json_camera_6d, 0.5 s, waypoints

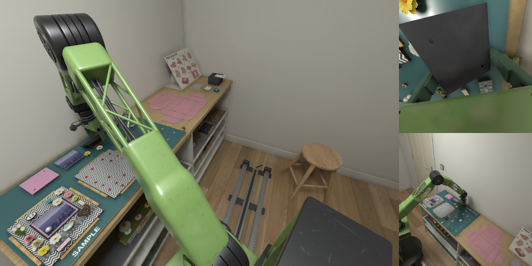R -581 35 984, 0 78 63, -90 -27 33, 104. Base. Camera 671, 0 -78 -63
{"arm": {"position": [-0.581, 0.035, 0.984], "rotation": [-0.427, 0.569, -0.703, -0.904, -0.269, 0.332], "gripper": 0.104}, "base": [0.000, 0.000, 0.000]}

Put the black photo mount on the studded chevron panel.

{"arm": {"position": [-0.581, 0.035, 0.984], "rotation": [-0.428, 0.568, -0.703, -0.904, -0.269, 0.332], "gripper": 0.104}, "base": [0.000, 0.000, 0.000]}
